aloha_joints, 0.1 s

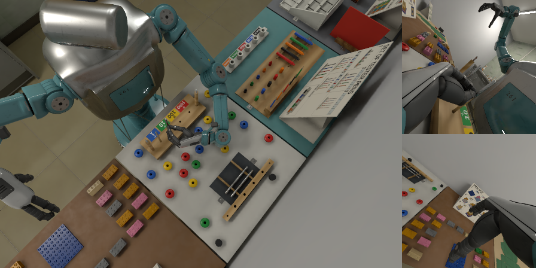R joints 30 114 25 105 113 -88 24, 394 -408 1217, 0 0 -100, 100 0 0, 96, tips 15 -12 123, 21 106 124, 4 106 125. L joints 63 16 -62 64 141 -95 -4, 381 4 919, -99 -14 3, -14 99 -1, 0, tips 15 -45 122, 21 -52 125, 4 -50 123. Torso joints 219. Base. Camera 709 -135 1882, -22 21 -95, 68 73 1
[1.098, 0.271, -1.088, 1.109, 2.470, -1.651, -0.073, 0.00, 0.015, -0.045, 0.122, 0.021, -0.052, 0.125, 0.004, -0.050, 0.123, 0.516, 1.988, 0.440, 1.831, 1.969, -1.539, 0.414, 1.00, 0.015, -0.012, 0.123, 0.021, 0.106, 0.124, 0.004, 0.106, 0.125, 0.219, 0.000, 0.000, 0.000]

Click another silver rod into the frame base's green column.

[1.093, 0.276, -1.090, 1.123, 2.467, -1.646, -0.070, 0.00, 0.017, -0.054, 0.118, 0.020, -0.044, 0.121, 0.005, -0.049, 0.123, 0.518, 1.987, 0.440, 1.832, 1.969, -1.540, 0.415, 1.00, 0.015, -0.012, 0.123, 0.021, 0.106, 0.124, 0.004, 0.106, 0.125, 0.219, 0.000, 0.000, 0.000]
